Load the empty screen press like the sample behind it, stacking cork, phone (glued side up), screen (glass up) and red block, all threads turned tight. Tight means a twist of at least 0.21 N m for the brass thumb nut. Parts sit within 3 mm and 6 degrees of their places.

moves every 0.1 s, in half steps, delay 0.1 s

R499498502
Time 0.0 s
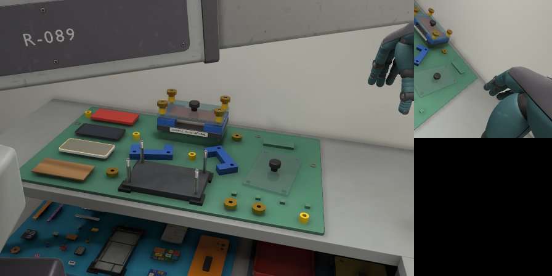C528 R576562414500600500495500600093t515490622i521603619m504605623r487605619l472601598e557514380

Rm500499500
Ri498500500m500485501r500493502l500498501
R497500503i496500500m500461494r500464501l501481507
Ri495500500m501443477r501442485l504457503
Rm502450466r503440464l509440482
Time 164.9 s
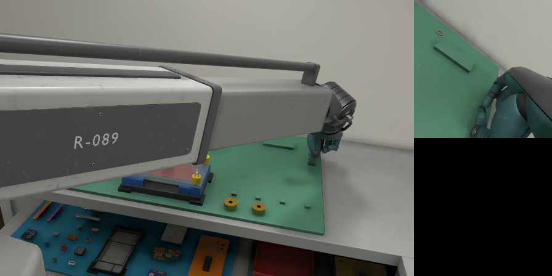C528 R565629466500600500530500595000t518535604i519559604m507534578r492529570l483531562e544572421

R380466465
R375464461
R372464461
R374464463i501495497m500500499
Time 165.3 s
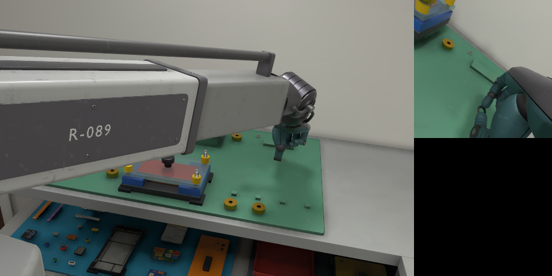C528 R541622458500600500530500595000t518535604i519559604m507534578r492529570l483531562e521566412

R381468463t500503498i501494497r500500497l501500500
R393472468m500499497l501500499
R409478474m500499497r500500496l501500498
R426484479m500499497
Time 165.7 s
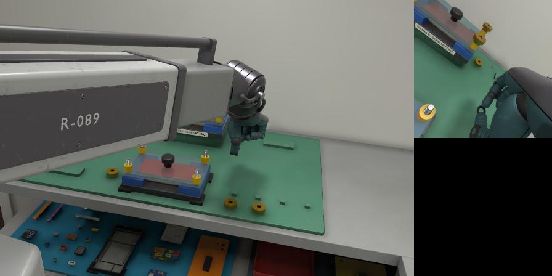C528 R519615451500600500530500595000t518535605i519559604m507534577r492529569l483531562e498559402

R445492484r500500497l501500499
R465500491
R484506497
R494504500
